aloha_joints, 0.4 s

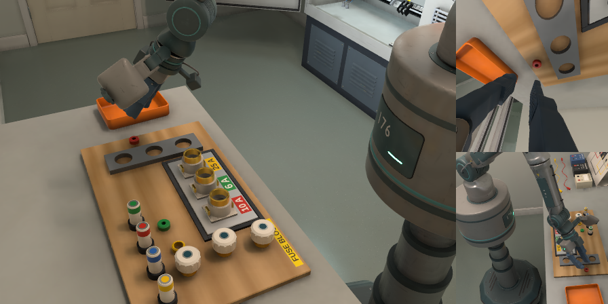R joints 22 52 112 1 -17 7, 612 -233 93, 51 -21 -84, 47 88 7, 30. Torso joints 327. Camera 569 567 566, -15 -79 -60, -98 19 0
[0.381, 0.909, 1.948, 0.012, -0.296, 0.123, 0.33, 0.327]

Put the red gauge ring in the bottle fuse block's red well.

[0.361, 1.001, 1.893, -0.024, -0.381, 0.231, 0.33, 0.327]
